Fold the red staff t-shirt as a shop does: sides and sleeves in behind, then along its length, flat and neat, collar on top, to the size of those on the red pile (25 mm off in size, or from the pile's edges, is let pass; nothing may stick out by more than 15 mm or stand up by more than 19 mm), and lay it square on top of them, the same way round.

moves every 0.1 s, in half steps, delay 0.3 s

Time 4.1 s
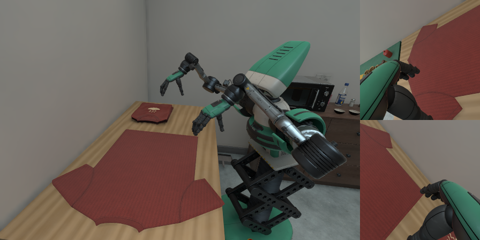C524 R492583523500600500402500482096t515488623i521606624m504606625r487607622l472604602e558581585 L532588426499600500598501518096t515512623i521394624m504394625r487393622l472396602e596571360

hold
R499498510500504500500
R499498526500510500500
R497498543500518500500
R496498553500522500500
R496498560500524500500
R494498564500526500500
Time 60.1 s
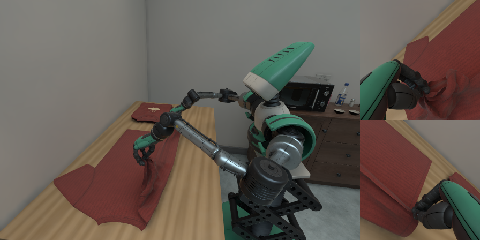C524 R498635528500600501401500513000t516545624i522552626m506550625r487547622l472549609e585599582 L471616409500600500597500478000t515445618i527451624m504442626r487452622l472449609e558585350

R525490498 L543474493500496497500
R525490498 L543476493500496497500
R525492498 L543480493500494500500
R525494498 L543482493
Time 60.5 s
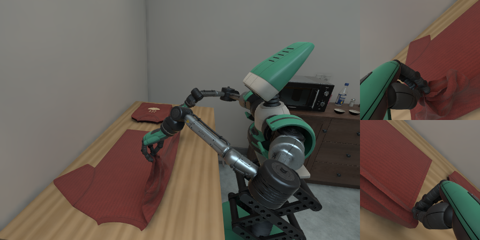C524 R503632528500600500401500512000t516545624i522552626m506550625r487547622l472549609e589597584 L480610408500600500598500481000t515445618i527451624m504442626r487452622l472449609e563584347

R524494500 L542482492498496499500e527490484
R523494498 L539484492498496499500
R521496497 L538486493
R521498497 L535490493501496498500
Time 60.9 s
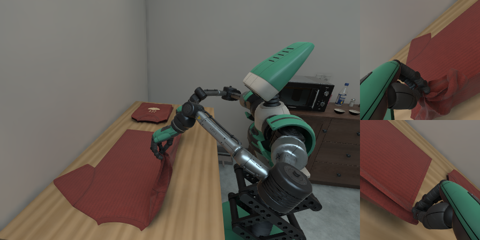C524 R508631528500600500401500512000t516545624i522552626m506550625r487547622l472549609e592596585 L489606406500600500599500484000t515445618i527451624m504442626r487452622l472449609e568584344

R518498497 L531490495
R514498499 L528494495
R508498499 L518496497498498499500
hold
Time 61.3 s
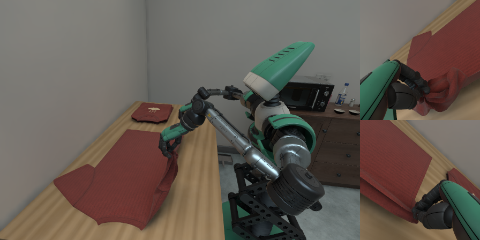C524 R513630527500600500401500512000t516545624i522552626m506550625r487547622l472549609e595595586 L496603405500600500599500487000t515445618i527451624m504442626r487452622l472449609e573583341

L500498500
R500500500
hold
hold
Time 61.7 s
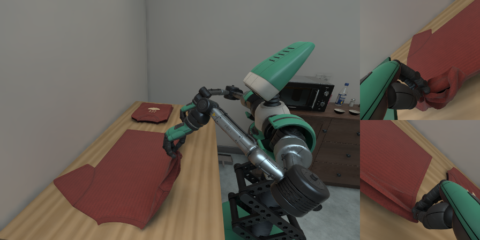C524 R514630527500600500401500512000t516545624i522552626m506550625r487547622l472549609e596595587 L499603405501600500599499488000t515445618i527451624m504442626r487452622l472449609e575583340

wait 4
R499500502 L497498500 B499500500
R496500502 B498500500
R493498502 L494498500 B497500500
R492498501 L492500501 B495500500
R489498501 L487500502 B494500500
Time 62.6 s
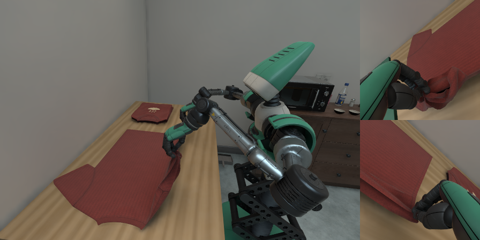C524 R514630527501600500401501512000t516545624i522552626m506550625r487547622l472549609e596595587 L499603405501600500599499488000t515444618i527451624m504442626r487452622l472449609e575583340

R487498502 L487498502 B492500500
R485498502502500501500 L485498502 B491500500
R482500503 L482498503 B490500500
R479498503 L480498501 B489500500
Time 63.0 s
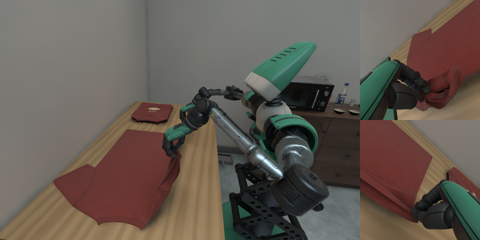C524 R514630527501600500401501512000t516545624i522552626m506550625r487547622l472549609e597595586 L499603405501600500599499488000t515444618i527451624m504442626r487452622l472449609e576583341

R476498503 L476498503 B488500500
R473498503 L475500505 B487500500
R473498503 L473498503500500503500 B486500500
R472500505 L472500505 B485500500
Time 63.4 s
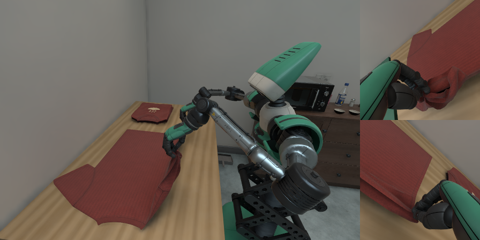C524 R514630527500600500401500512000t516545624i522552626m506550625r487547622l472549609e598596584 L499603404501600500599499488000t515444618i527451624m504442626r487452622l472449609e577582342

R472498505 L470498503 B484500500
R469498505 L469498505 B484500500
R468498504 L468498504 B483500500
R468498504 L468498504 B483500500
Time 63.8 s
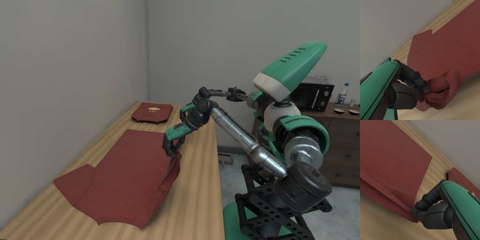C524 R514630527500600500401500512000t516545624i522552626m506550625r487547622l472549609e600597582 L499603405500600500599500488000t515444618i527451624m504442626r487452622l472449609e579582343

R466498505 L466500505 B482500500
R466498505 L466498505 B482500500
R466498505e478494489 L466498505 B482500500
R465498504 L466498505e480492517 B482500500
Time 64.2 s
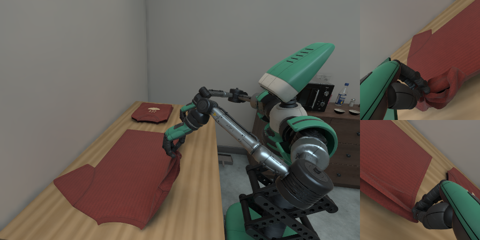C524 R514630527500600500401500512000t516545624i522552626m506550625r487547622l472549609e602598579 L499603404500600500599500488000t515444618i527451624m504442626r487452622l472449609e581582345

R465500504 L465500504e483488517 B482500500
R466500505 L466498505e483490517 B482500500
R469498505 L468498504e477498520 B483500500
R468502504 L468500506e476502521 B483500500
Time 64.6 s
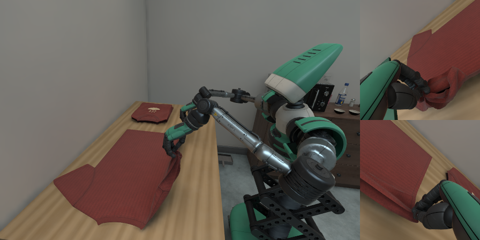C524 R514630527501600500401500512000t516545624i522552626m506550625r487547622l472549609e605597576 L499603404500600499599500488000t515444618i527451624m504442626r487452622l472449609e584581348

R466498505 L466498505e480498520 B483500500
R468496504 L469498505 B484500500
R473498503 L473500503 B485500500
R473498503 L473498503 B485500500
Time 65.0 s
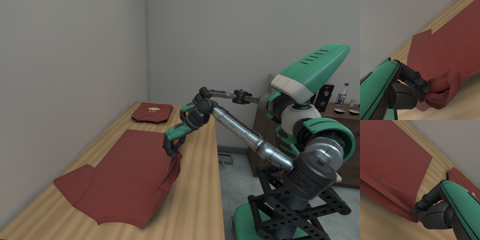C524 R514630527501600500401501512000t516545624i522552626m506550625r487547622l472549609e608598572 L499603405500600499599500488000t515444618i527451624m504442626r487452622l472449609e586580351

R472500505 L472500505 B486500500
R475498505 L476498503 B487500500
R479498503 L477498502 B488500500
R482500503 L479498503 B489500500
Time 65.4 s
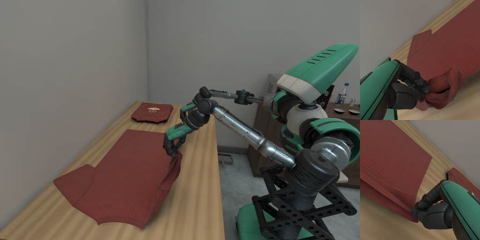C524 R515630527501600501401501512000t516545624i522552626m506550625r487547622l472549609e610597568 L499603404500600499599500488000t515444618i527451624m504442626r487452622l472449609e589579354

R483498501 L482498503 B491500500
R483498501 L485498502 B492500500
R485500502 L487500502 B493500500
R490500502 L489500501 B494500500
